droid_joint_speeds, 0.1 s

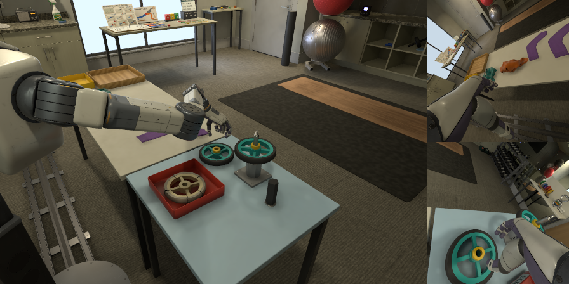R joints 61 37 -69 67 32 -89 100, 659 -382 130, 0 0 -100, 33 -94 0, 57, tips 15 11 124, 24 83 125, 6 83 125, -10 40 66, -21 39 59. L joints -17 70 51 120 77 -92 14, 404 477 397, 0 0 -100, -100 0 0, 96, tips 15 12 123, 21 -106 124, 4 -106 125, -13 -107 122, -28 -104 102. Torso joints 740. Base. Camera -328 -791 765, 77 34 -54, 40 -92 0

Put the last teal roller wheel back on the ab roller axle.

[-0.10, -0.18, -0.01, -0.32, -0.08, 0.19, 0.04, 0.40, 0.000, 0.000, 0.000, 0.000, 0.000, 0.000, 0.000, 0.000, 0.000, 0.000, 0.000, 0.000, 0.000, 0.000, 0.000, 0.00, -0.01, 0.01, 0.00, 0.00, -0.01, -0.01, 0.00, 0.000, 0.000, 0.000, 0.000, 0.000, 0.000, 0.000, 0.000, 0.000, 0.000, 0.000, 0.000, 0.000, 0.000, 0.000, 0.001, 0.000, 0.000, 0.00]
